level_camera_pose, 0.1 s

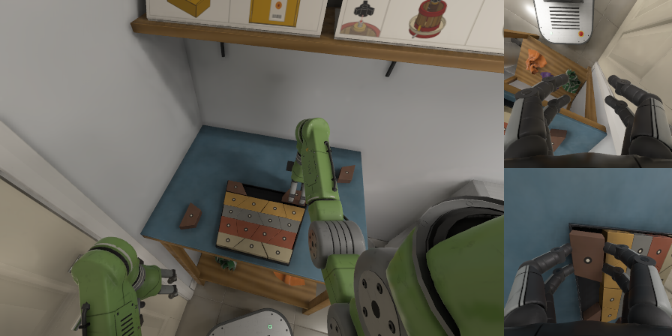R 159 681 415, -5 97 -22, -24 -23 -94, 42, tips 19 -29 146, 18 29 146, -18 29 146, -18 -29 146. L -252 660 105, 0 100 0, -96 0 -27, 58, tips 19 37 146, 18 -37 147, -18 -36 146, -18 37 147. Base. Camera 730, 0 79 62, 100 0 0
R540670354495597478476477406042t500500500i500500500m500500500r500500500 L437665276500600500404500473058t500500500i500500500m500500500r500500500 B500500500

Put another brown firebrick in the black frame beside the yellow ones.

R540672353495597478476477406027t500524492i500466486m500465486r500535486
